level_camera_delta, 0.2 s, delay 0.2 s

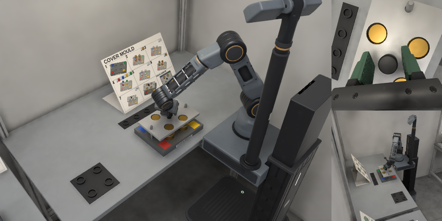R 24 954 1114, 18 81 55, 95 0 -31, 50. Base. Camera 1967, 0 65 76, 100 -1 0

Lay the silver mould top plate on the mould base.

R502406500500500500540 B500500500
